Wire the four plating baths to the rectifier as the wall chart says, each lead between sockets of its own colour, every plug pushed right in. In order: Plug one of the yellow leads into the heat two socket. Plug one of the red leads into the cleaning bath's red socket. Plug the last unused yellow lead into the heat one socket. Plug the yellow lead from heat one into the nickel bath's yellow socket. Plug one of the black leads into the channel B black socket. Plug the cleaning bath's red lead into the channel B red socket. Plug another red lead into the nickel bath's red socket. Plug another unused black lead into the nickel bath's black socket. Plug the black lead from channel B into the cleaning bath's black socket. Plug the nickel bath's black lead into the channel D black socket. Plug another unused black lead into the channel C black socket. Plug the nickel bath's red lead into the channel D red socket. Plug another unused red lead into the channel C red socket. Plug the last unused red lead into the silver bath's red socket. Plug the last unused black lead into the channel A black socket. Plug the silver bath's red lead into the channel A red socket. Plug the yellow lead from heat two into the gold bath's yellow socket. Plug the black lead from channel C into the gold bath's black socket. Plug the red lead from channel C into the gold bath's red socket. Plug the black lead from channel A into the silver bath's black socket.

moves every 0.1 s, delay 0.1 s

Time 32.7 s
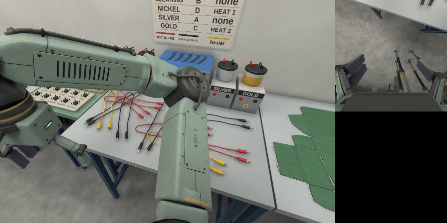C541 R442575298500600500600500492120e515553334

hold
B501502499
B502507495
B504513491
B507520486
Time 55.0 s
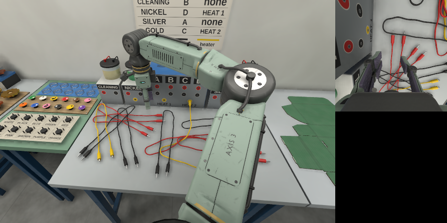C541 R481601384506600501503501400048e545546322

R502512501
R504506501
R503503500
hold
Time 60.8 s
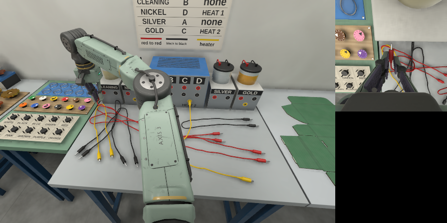C541 R425601395500600504600500493011e493555335

R501500510
R501500511
R501500511
R501501512
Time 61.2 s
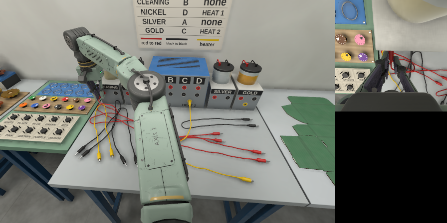C541 R426601399500600503600500494011e490556335

R501501511
R501501510
hold
R501501503
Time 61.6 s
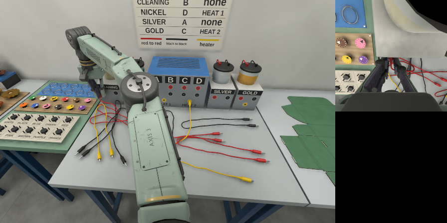C541 R426601401500600502600500494011e486557334

R500501501
R500501500
hold
hold
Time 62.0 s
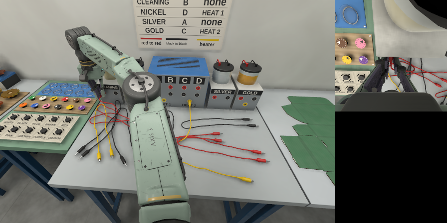C541 R426601401500600504600500494011e487557334

R501500501500500500510
R501500501500500500508
hold
hold
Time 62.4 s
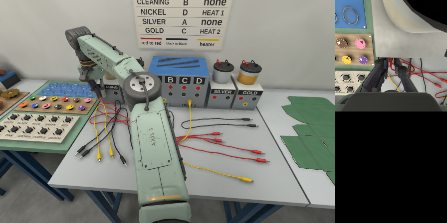C541 R426601401500600504600500494017e488557334

hold
hold
R499486499
R499472496500499500500
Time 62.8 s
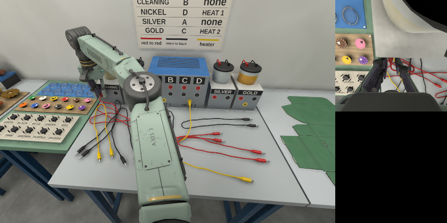C541 R426601401500600504600500494019e488557334

R499467483501493500500e512481496
R501475468502487500529e533481500
R507490459503484500500e549488502
R514502454502483500500e556495501
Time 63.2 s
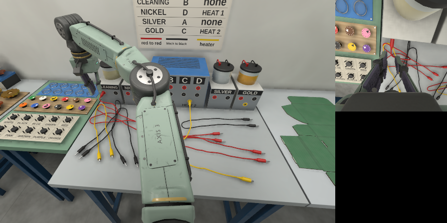C541 R426590392499600506600500506020e492550333

R520511453501483501500e555500500
R522513452501482501500e553503497
R522514453501483501500e548505495
R521513457501480500500e542506494
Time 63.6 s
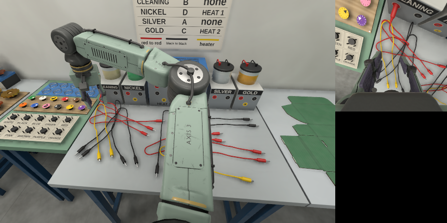C541 R433593373497599510596500530048e515549333

R514509472501466498500e526508497
R505504489501452495500e508510501
R500502498501444494500e499510503
R500501500502442494500
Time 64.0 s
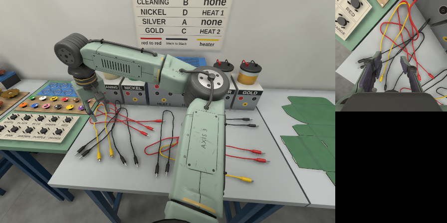C541 R438596364495599511567495574048e526552331

R500500500502443494500e498508503
R500501500503443494500
R500500500503442494500e498506502
R500500500503442494500
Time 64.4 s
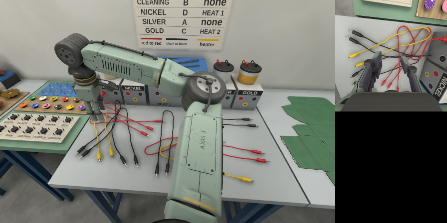C541 R438597364495599510492490599048e525556333

R500500500503441494500e497505502
R500500500503443494500
R500500500503442494500e499504501
R500500500503442494500
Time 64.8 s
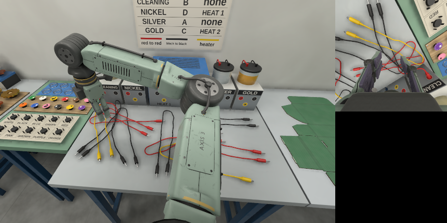C541 R438596364496599510420490560048e525558334

R500500500503442494500e500500500
R501501498502445494500e503489497
R505503491498460495500
R509505482494478497500e507498498
